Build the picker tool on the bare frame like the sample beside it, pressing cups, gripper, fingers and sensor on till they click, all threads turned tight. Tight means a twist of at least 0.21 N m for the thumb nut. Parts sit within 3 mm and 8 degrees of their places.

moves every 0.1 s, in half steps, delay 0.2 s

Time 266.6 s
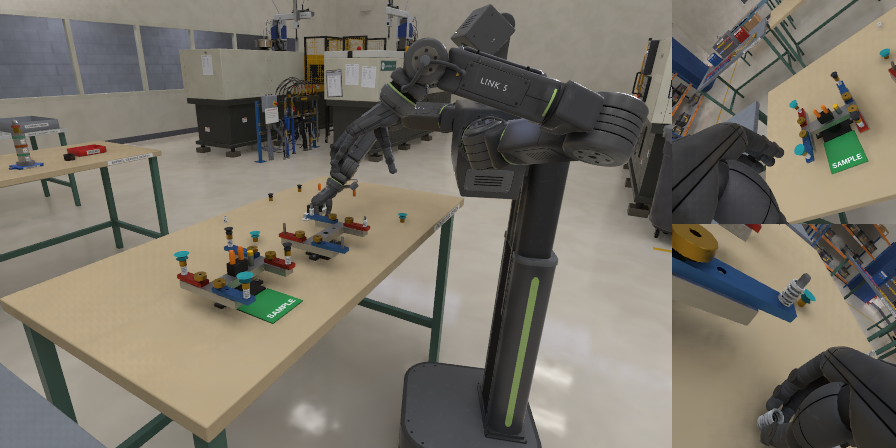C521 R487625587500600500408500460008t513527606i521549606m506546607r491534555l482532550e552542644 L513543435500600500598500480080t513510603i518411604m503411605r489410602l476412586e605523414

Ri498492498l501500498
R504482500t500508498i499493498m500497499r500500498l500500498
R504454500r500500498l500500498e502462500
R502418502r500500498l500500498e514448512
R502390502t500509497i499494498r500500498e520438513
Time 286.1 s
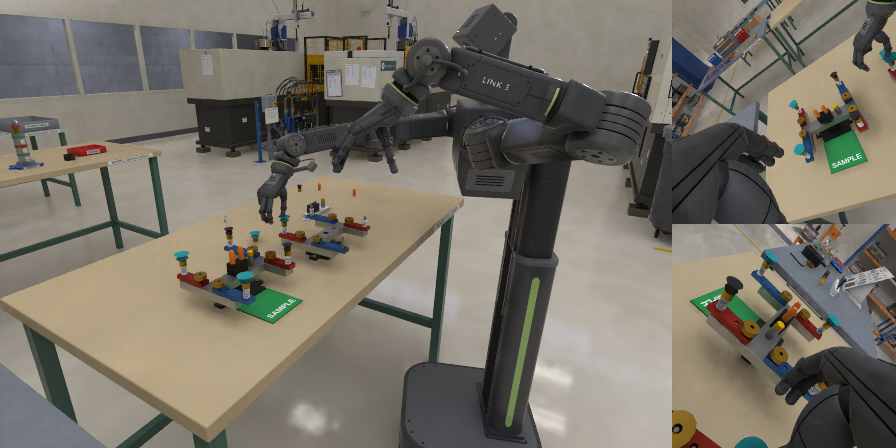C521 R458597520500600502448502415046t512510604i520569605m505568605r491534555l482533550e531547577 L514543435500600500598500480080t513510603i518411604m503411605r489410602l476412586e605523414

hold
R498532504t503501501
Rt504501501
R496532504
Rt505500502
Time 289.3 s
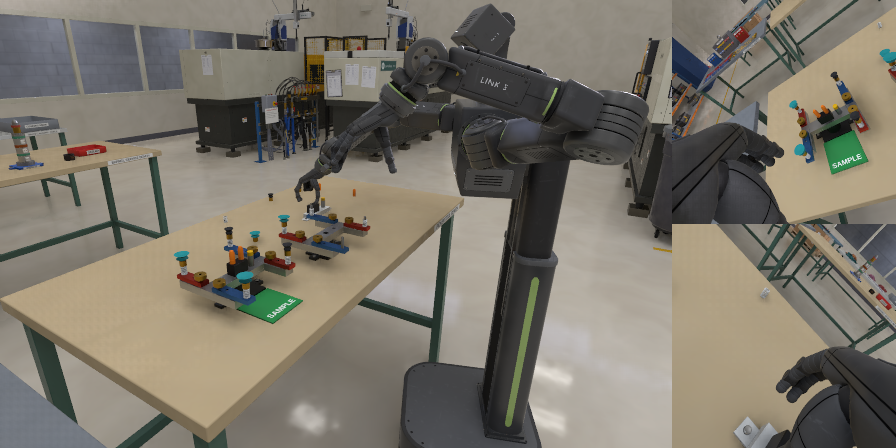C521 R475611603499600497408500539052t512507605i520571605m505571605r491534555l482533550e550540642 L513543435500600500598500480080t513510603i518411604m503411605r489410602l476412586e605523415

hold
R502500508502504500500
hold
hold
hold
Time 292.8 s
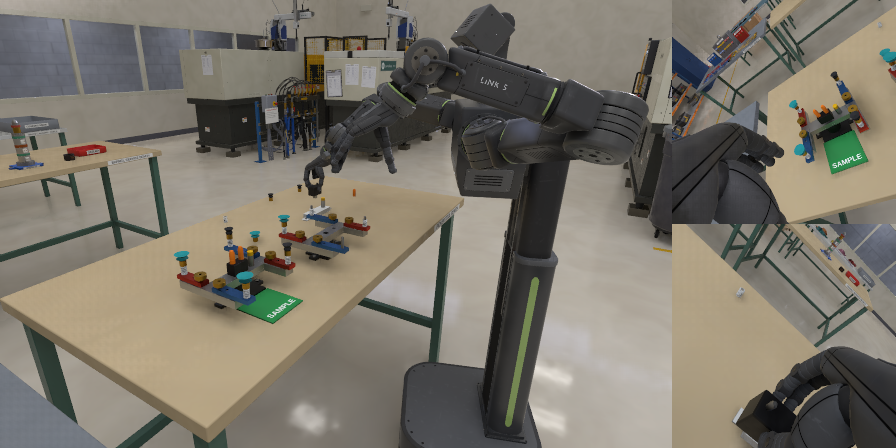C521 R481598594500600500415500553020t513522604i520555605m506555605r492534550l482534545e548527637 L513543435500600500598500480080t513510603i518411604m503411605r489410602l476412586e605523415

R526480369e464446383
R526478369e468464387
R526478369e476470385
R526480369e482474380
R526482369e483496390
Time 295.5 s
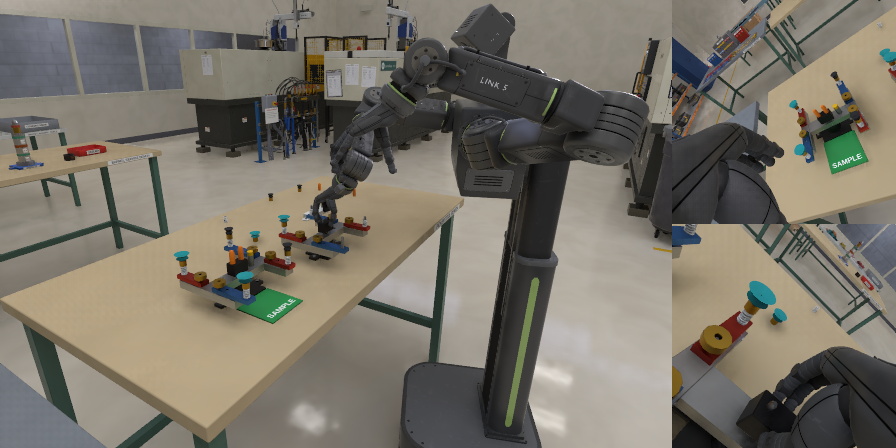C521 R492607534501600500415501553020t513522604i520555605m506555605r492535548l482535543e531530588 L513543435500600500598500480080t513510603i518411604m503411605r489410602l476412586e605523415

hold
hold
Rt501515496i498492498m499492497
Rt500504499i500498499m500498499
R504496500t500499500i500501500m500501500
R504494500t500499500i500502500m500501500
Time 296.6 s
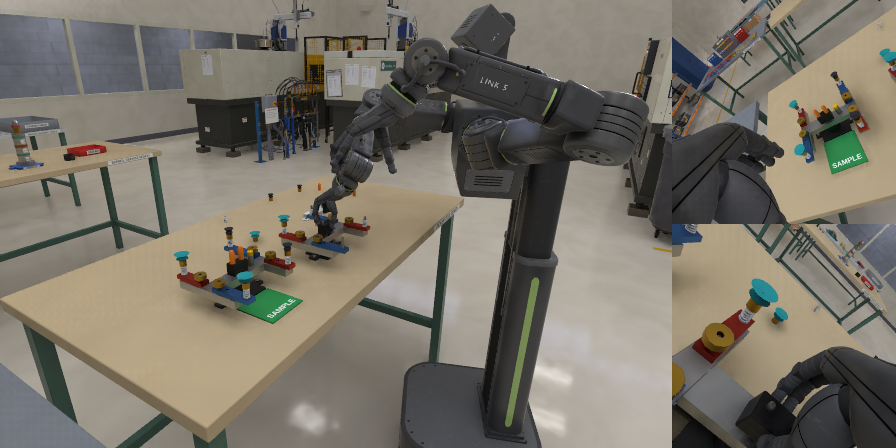C521 R492608534501600500415501553026t513519604i520558605m506558606r492535548l482535543e531531588 L513543435500600500598500480080t513510603i518411604m503411605r489410602l476412586e605523415

R502450502r500499505l501498503e508462502
R490468510t500499500r500499504l501499503e504482510
R479488521r500500504l501499502e499504516
R469508527r500500502e495524520
R467518529l500500501e493536522
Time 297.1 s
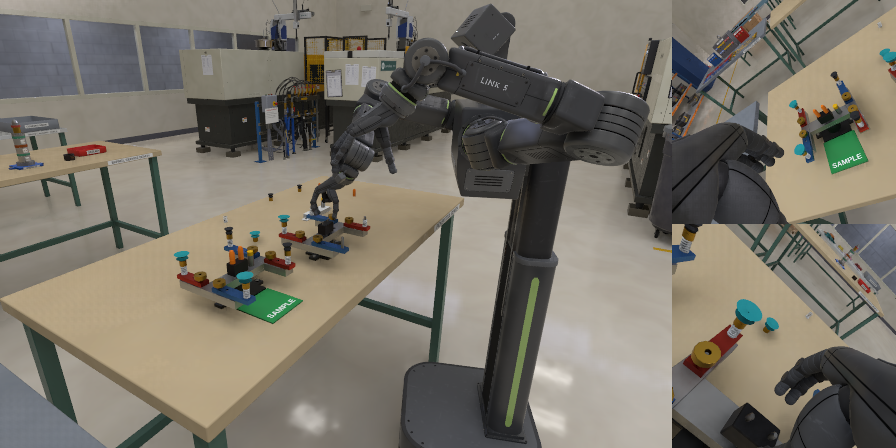C521 R492599534500600500415500553046t513510604i520568605m506569606r492534553l482533548e532524589 L513543435500600500598500480080t513510603i518411604m503411605r489410602l476412586e605523415

R477524521l500500501e495534516
R488524510e494532504
R498516504l500500501
R502508502
hold
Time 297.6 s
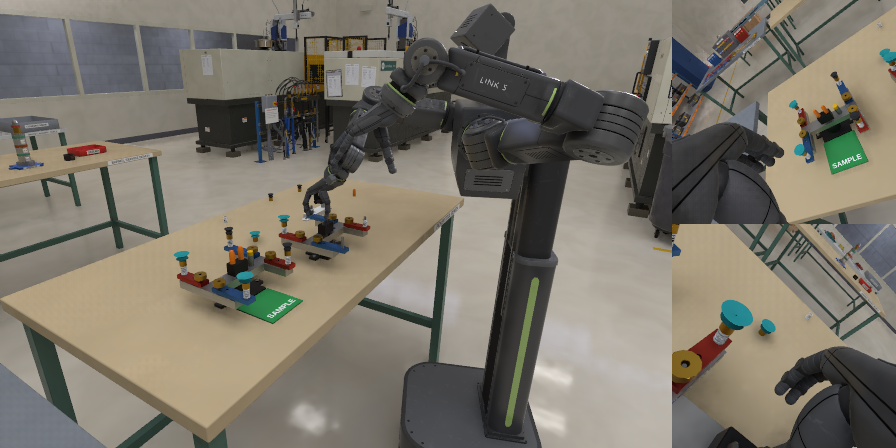C521 R486602539501600500415501553046t513510605i520568605m506569606r492534555l482532549e531530593 L513543435500600500598500480080t513510603i518411604m503411605r489410602l476412586e605523415

hold
hold
hold
R502504502
R502510502
R502514502
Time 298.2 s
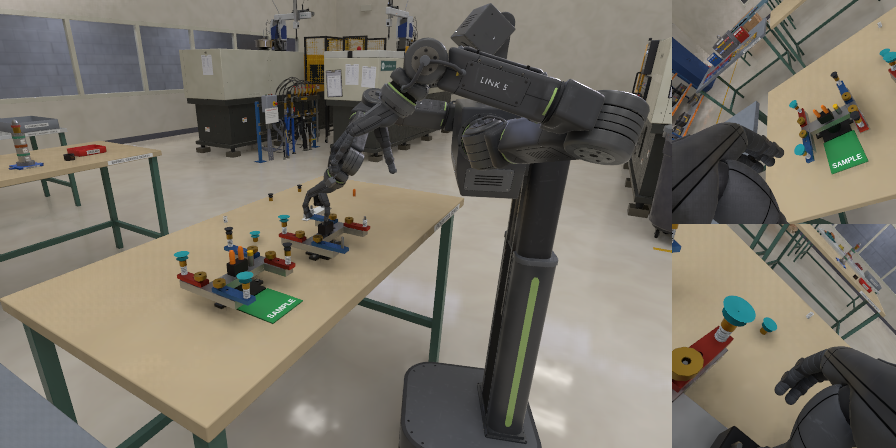C521 R486604539500600500415500553046t513510605i520568605m506569606r492534555l482532550e531531593 L513543435500600500598500480080t513510603i518411604m503411605r489410602l476412586e605523415

R504514502
R504518502
R502520502
R500520502
R502520502
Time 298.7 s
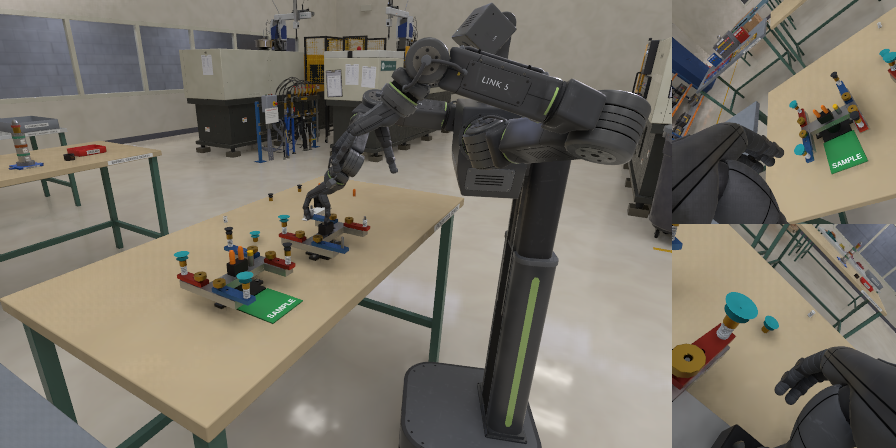C521 R486605539501600499415501553045t513511604i520568605m506569606r492534555l482532550e531532593 L514543435500600500598500480080t513510603i518411604m503411605r489410602l476412586e605523415

hold
hold
R500490502t500501500i499499500m499499499
R502478504t501508500i499496500m499496499l500500499
R507460518t501516498i499492499m499492498r500500498l500500498e506464514
R515450540502498504500t502523495i499488498m500488497l501500498e513438530
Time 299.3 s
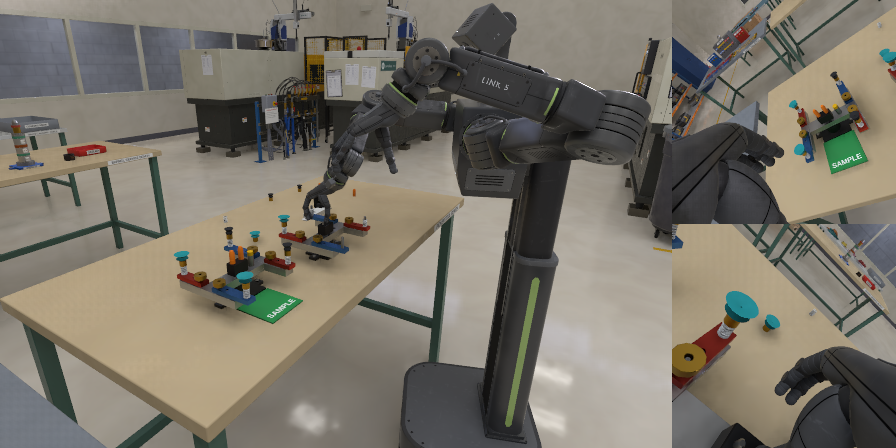C521 R486605539502600499415502553044t513511604i520568605m505568605r492534555l482532550e531532593 L513543435500600500598500480080t513510603i518411604m503411605r489410602l476412586e605523415

R524462575500494504500t499495501i500501501m500501501r500500501l500500501e522418551
R529482609500492502500i501505501e530420573
R532502631500490500500m500506502e535442595
R534512637500490498500e537466607
R534516639502490498500e542486617
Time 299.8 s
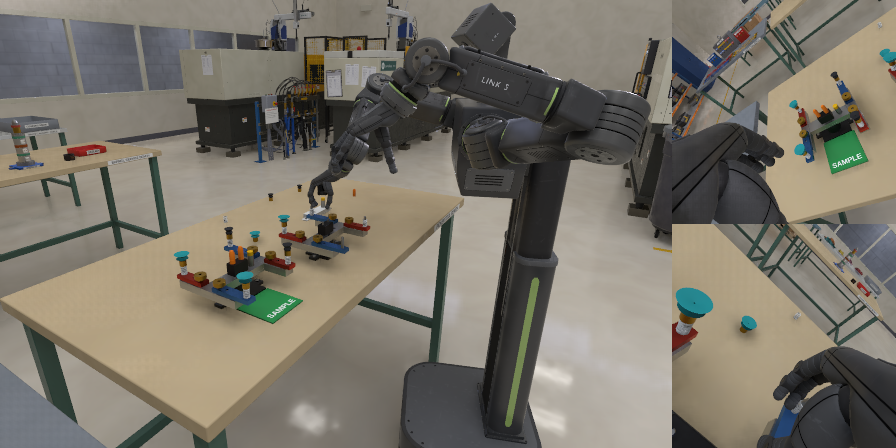C521 R489598552499600500413499550035t512517604i520564605m505564605r492534555l482532550e534520601 L514543435500600500598500480080t513510603i518411604m503411605r489410602l476412586e605522415

R536518637502490498500e548504623
R536518637502490500500e558508622
R536518635500490500500e568522626
R534518637500490500500e582534629
R534518637500490500500e596556631
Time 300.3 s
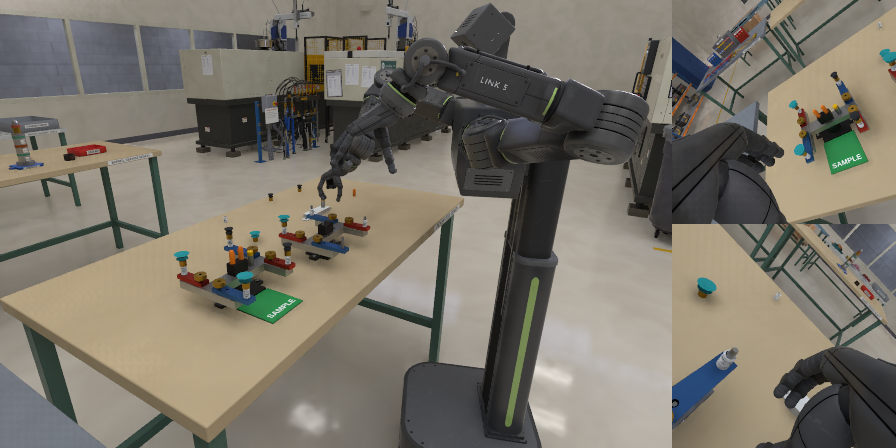C521 R496602580499600500410499543039t512513605i520565605m505565605r492534555l482532550e544517626 L513543435500600500598500480080t513510603i518411604m503411605r489410602l476412586e605523415

R534518637502490500500e612572629
R536518637502490500500e624582614
R536518637502492500500e633582600
R534518639500492500500e637568580
R534516639500490502500e634552560
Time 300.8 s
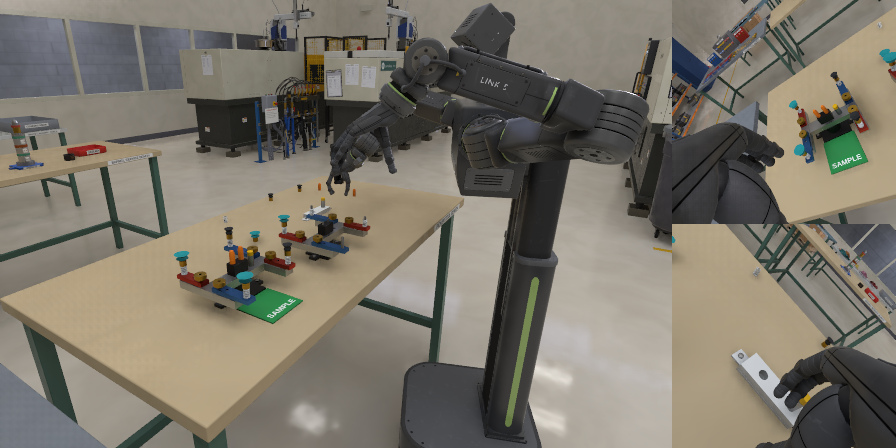C521 R502606608500600500407500536039t512513605i520565605m505565605r492534555l482532550e564528653 L513543435500600500598500480080t513510603i518411604m503411605r489410602l476412586e605523415

R534518639502490502500e630542546
R534516637502490502500
R534518637502490500500
R534518637502490500500
R534518637500490500500
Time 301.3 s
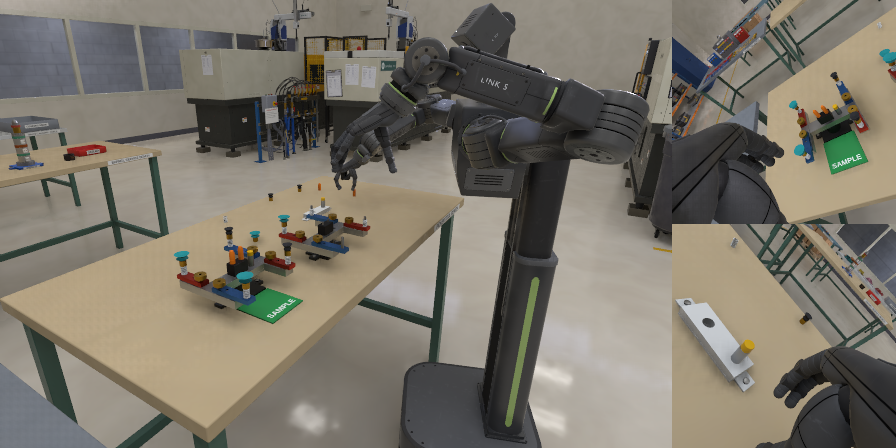C521 R509609637499600500404499529039t512513605i520565605m505565605r492534555l482532550e592539666 L513543435500600500598500480080t513510603i518411604m503411605r489410602l476412586e605523414

R534516637500490502500
R534516633500490502500
R530512615502492502500
R523510589
R514504554502496500500
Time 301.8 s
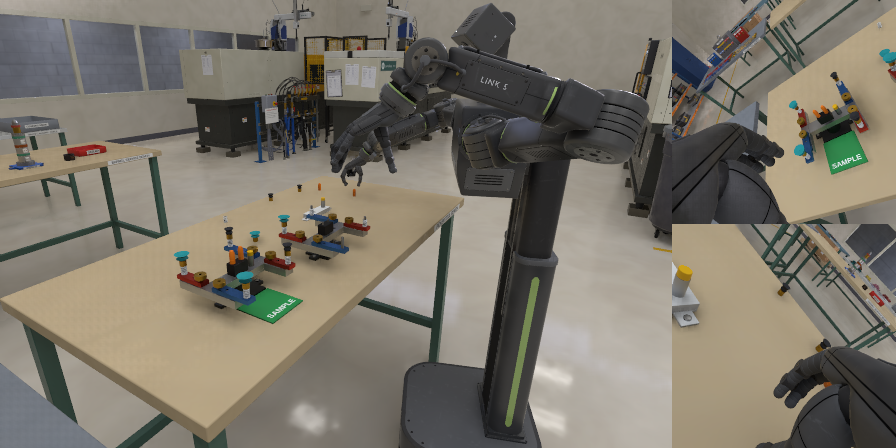C521 R516613666499600500402499522039t512513605i520565605m505565605r492534555l482532550e608543667 L513543435500600500598500480080t513510603i518411604m503411605r489410602l476412586e605523414

R507502526502498500500
hold
hold
hold
hold
hold
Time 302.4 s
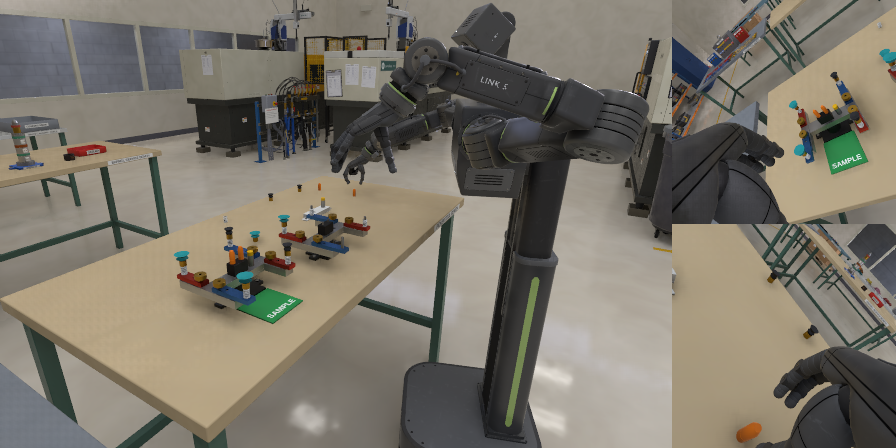C521 R518614675499600501402499520039t512513605i520565605m505565605r492534555l482532550e611543667 L513543435500600500598500480080t513510603i518411604m503411605r489410602l476412586e605523414

R502500496
hold
hold
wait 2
R502514500t500506500i500495500m500495500
R500530502
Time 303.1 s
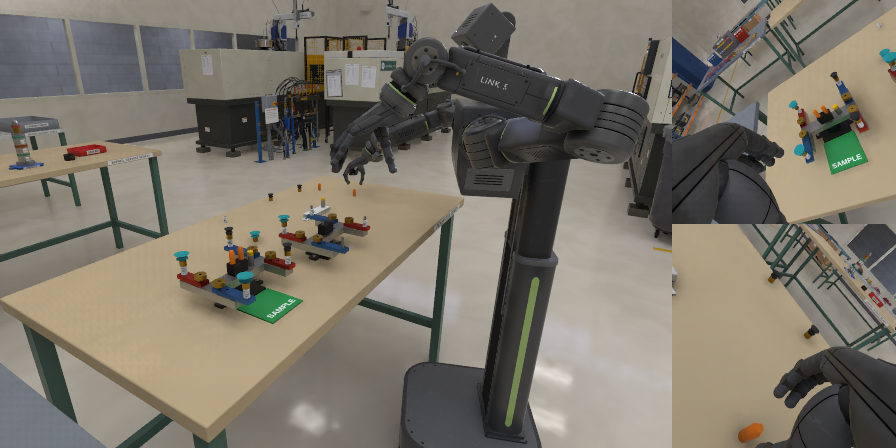C521 R518615675499600501402499520039t512513605i520565605m505565605r492534555l482532550e611543667 L513543435500600500598500480080t513510603i518411604m503411605r489410602l476412586e605523414

R500544502t500506500i500495500m500495500
R500546502t500505500i500495500m500495500
R502538500t500505500i500495500m500495500
R502528500t500505500i500495500m500495500
R502516500t500505500i500495500m500495500
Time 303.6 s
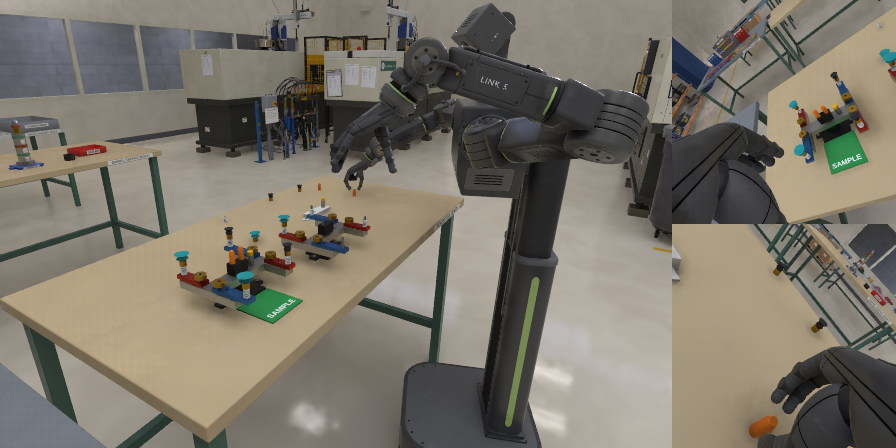C521 R518622675499600501402499520024t512521605i520558605m505558605r492534555l482532550e608544667 L513543435500600500598500480080t513510603i518411604m503411605r489410602l476412586e605523414

Rt500505500i500495500m500495500
Rt500505500i500495500m500495500
Rt500505500i500495500m500495500
Rt500505500i500495500m500495500
Rt500501500i500499500m500494500
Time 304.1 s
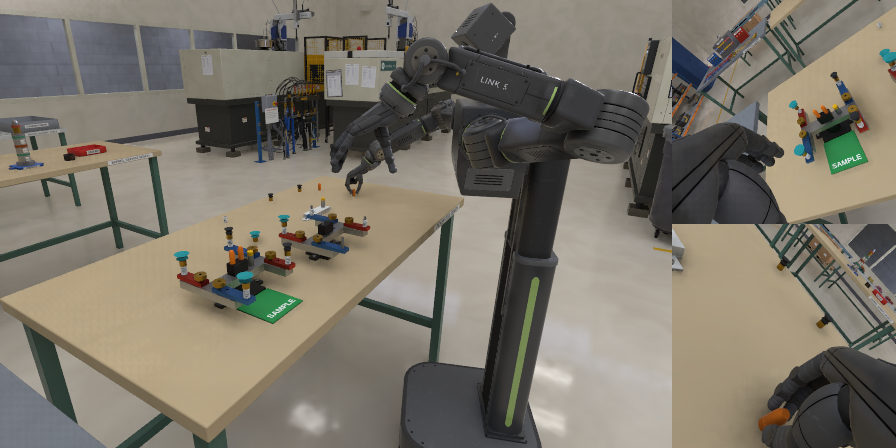C521 R518625675499600501402499520009t512528605i520550605m505550605r492534555l482532550e607545667 L513543435500600500598500480080t513510603i518411604m503411605r489410602l476412586e605523414

Rt501505498i499498499m500498499
Rt501511496i499496498m500497497r500500498l500501499
Rt501513496i499495498l501500498
Rt501511497m500496498r500500497l501501498
R500488490t501510497l501500498
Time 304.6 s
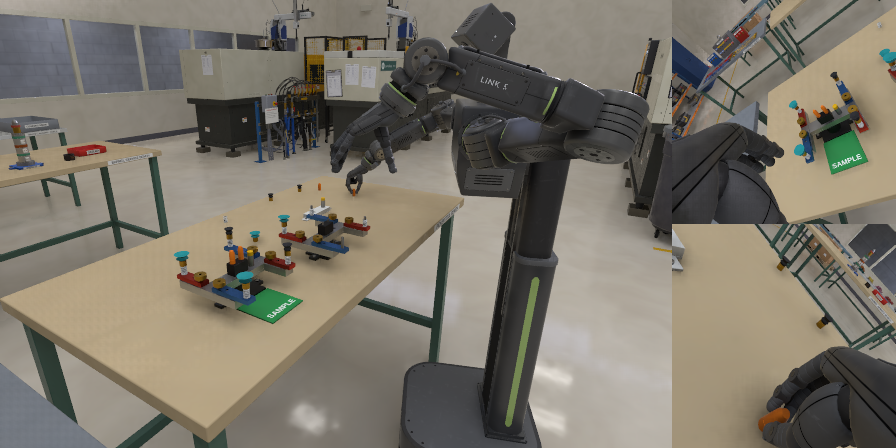C521 R518625675499600501402499520006t513530605i520549605m505548606r492534555l482533550e607545667 L513543435500600500598500480080t513510603i518411604m503411605r489410602l476412586e605523414

R497466472i498494498m500495498r500500498l501500498
R492454442r500500498l500500498
R487454408t501510496r500500498l500500498
R482462380500500502500t501512496i499493498m500494497r500500498l500500498
R478470367t501513495r500500498
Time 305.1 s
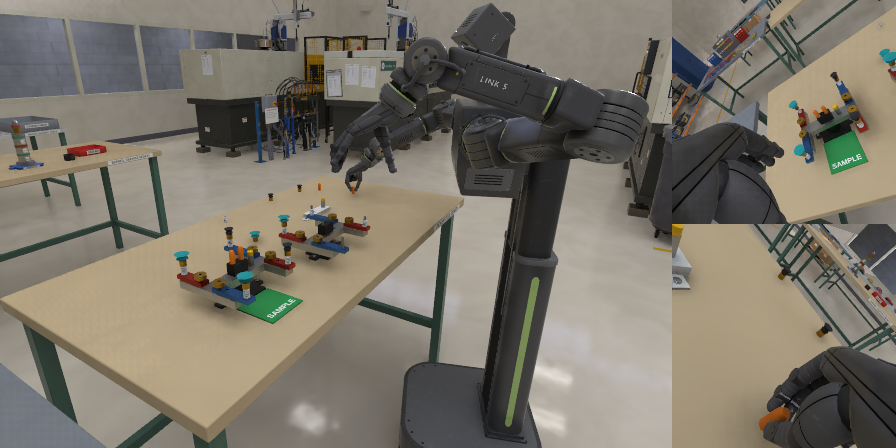C521 R517620669499600501402499520006t512531605i520549605m505548605r492534551l483533546e608544667 L513543435500600500598500480080t513510603i518411604m503411605r489410602l476412586e605523414

R478474363i499492497r500500498l500501498
R478476361500500502500e438492498
R478478361m499493497r499501499e426490492
R478476361500500502500e414490487
R478478363e403492481
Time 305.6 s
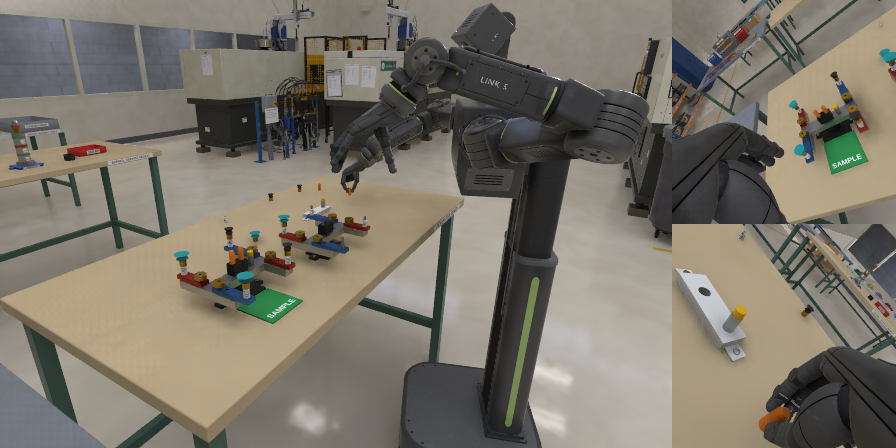C521 R512614642498600502402497520005t512531604i521548605m506548605r492534548l482534544e601544667 L513543435500600500598500480080t513510603i518411604m503411605r489410602l476412586e605523414

R480478361500500502500e395492473
R480478361t502513495m500494497r500501499l500501499
R480476361500498502500
R480476363
R480478363500498502500e384498432
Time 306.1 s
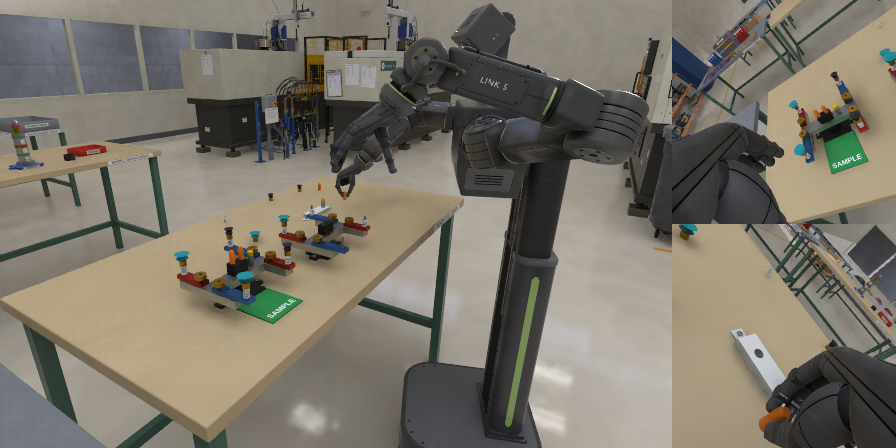C521 R508610615497600502402496521005t512531604i521548605m505548605r491535548l482534543e581542663 L513543435500600500598500480080t513510603i518411604m503411605r489410602l476412586e605523414

R480478363498500502500e381480418
R478478361498500502500e381458402
R478476363e386434384
R480478363500500502500e396422365
R480476365e411414351
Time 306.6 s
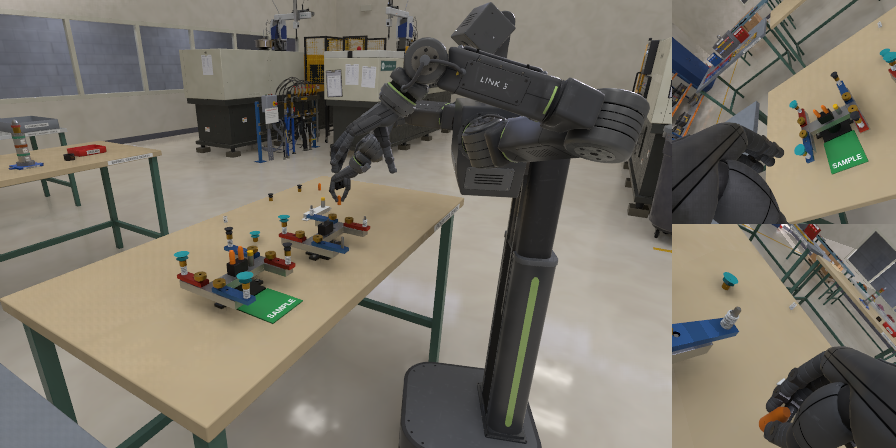C521 R502605583496600502402495520005t512531604i521548605m505548605r492535547l482535543e556539648 L513543435500600500598500480080t513510603i518411604m503411605r489410602l476412586e605522415

R480476365e429414340
R480476365500500502500e445432342
R480476365500500504500e459460355
R482478375
R485482396
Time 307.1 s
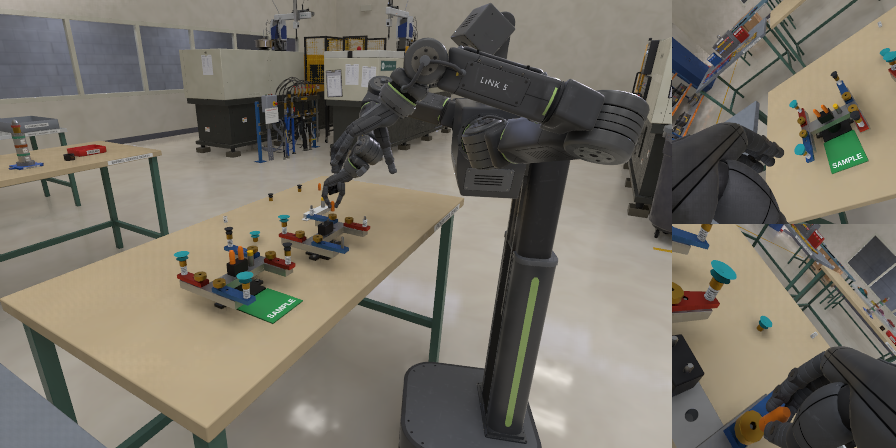C521 R497600554495600502402494520005t512531604i521548605m505548605r492535547l482535543e538522617 L513543435500600500598500480080t513510603i518411604m503411605r489410602l476412586e605523415

R492488428
R497492464
hold
hold
hold
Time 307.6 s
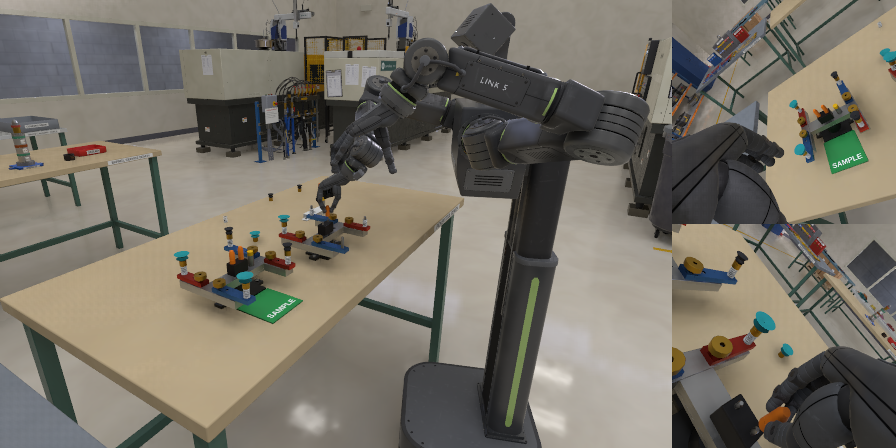C521 R494598537494600503402493520005t512531604i521548605m505548605r492535547l482535543e533522599 L513543435500600500598500480080t513510603i518411604m503411605r489410602l476412586e605523415

hold
R502500500
hold
R504502502
R504504504498500500500
R506508504496500500500
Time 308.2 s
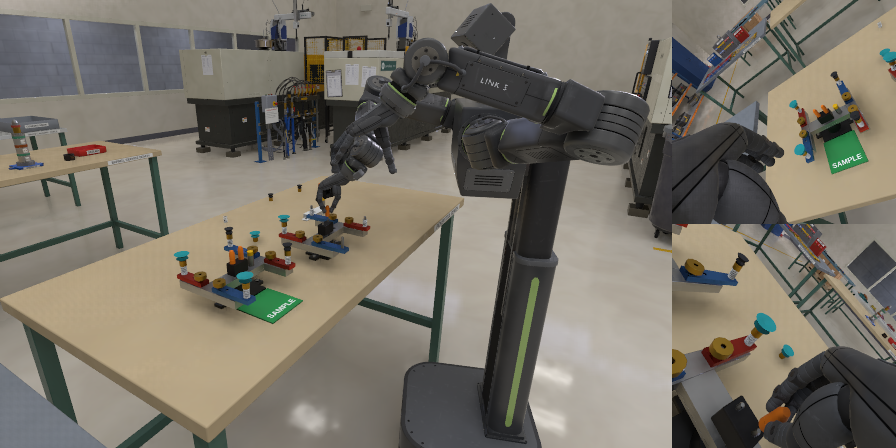C521 R494597537493600502402493520005t512531604i521548605m505548605r492535547l482535543e533522598 L513543435500600500598500480080t513510603i518411604m503411605r489410602l476412586e605523415

R506512504
R504514504
R502514502
R502514502
R502512502
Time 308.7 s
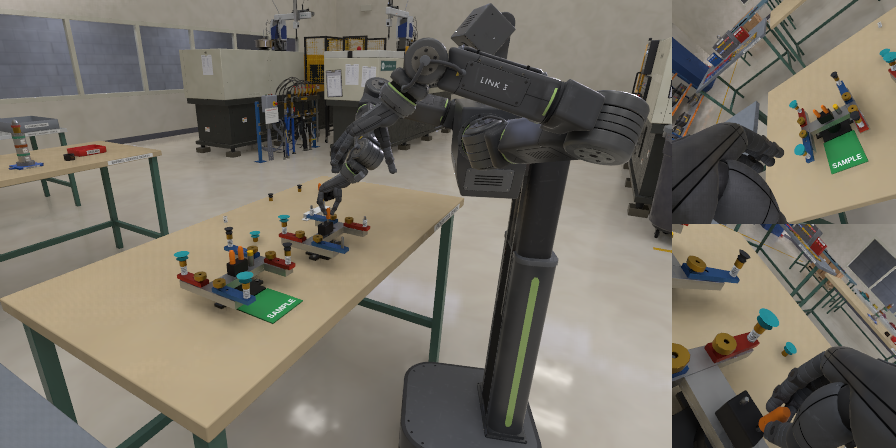C521 R494599537493600501402493520005t512531604i521548605m505548605r492535547l482535543e533523599 L513543435500600500598500480080t513510603i518411604m503411605r489410602l476412586e605523415

R504508502t503513496r500501500
hold
hold
R502500502
hold
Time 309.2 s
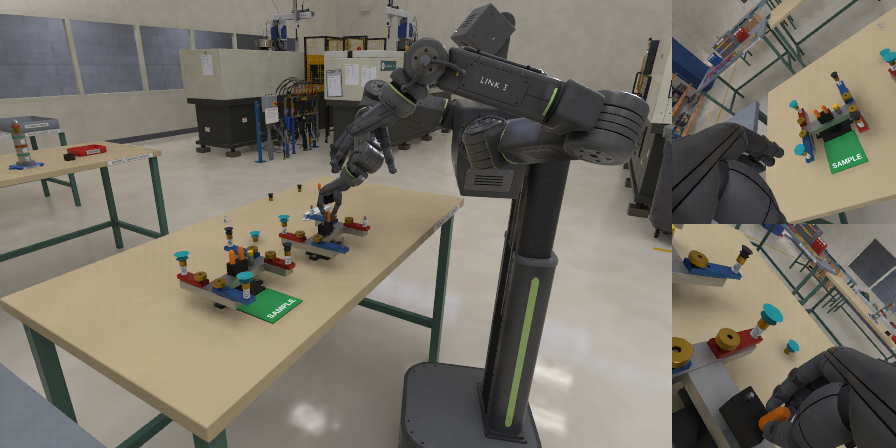C521 R494602537493600501402493520005t513531604i521548605m505548605r492536547l482535543e533525599 L513543435500600500598500480080t513510603i518411604m503411605r489410602l476412586e605523415

hold
hold
R502498502t501510497i498494498m500495498
Rt500504499i499498499m500498499
R502496502t500499500i500501500m500501500
hold
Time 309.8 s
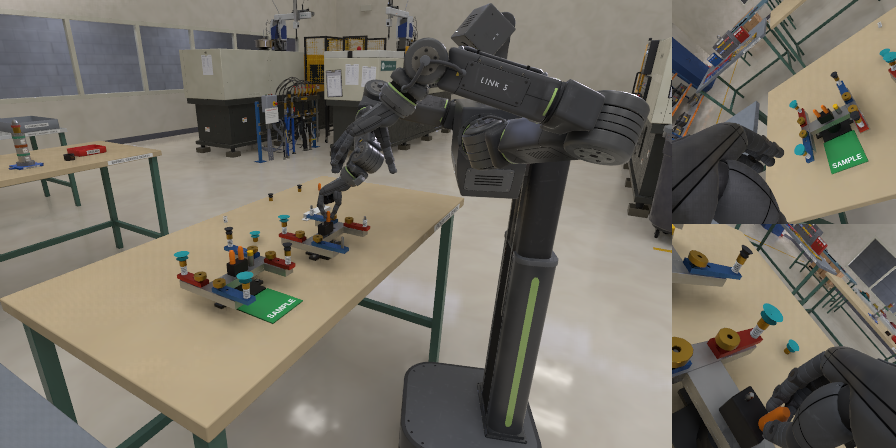C521 R494602537493600501402493520005t513530605i520548605m505548605r492536547l482535543e533525599 L513543435500600500598500480080t513510603i518411604m503411605r489410602l476412586e605523415

R502494502t500499500i500502500m500502500e502490496
R502492502t500498500i500502500m500502500
R500482502500500496500t500495500i500505500m500505500r500500501l500500501
R496472502500500492500t500490500i500510500m500510500r500498503l500499503
R494464502500500490500t500488500i500512500m500513500r500497503l501497503
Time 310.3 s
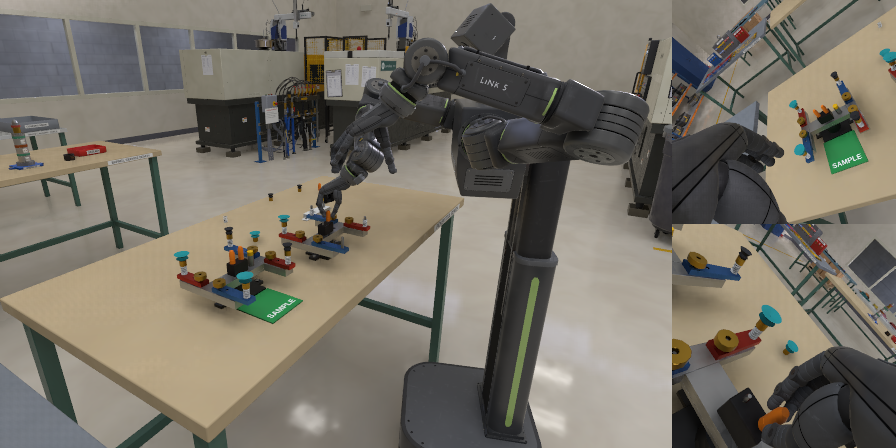C521 R494601537493600501402493520010t513528605i521551605m505550605r492536547l482535543e533524599 L513543435500600500598500480080t513510603i518411604m503411605r489410602l476412586e605523415

R492466502500500490500i499509500r500500504l500499503
R484476506r500500503
R476488509r500500502l500500502
R468498511r500500502
R468504513r500500502
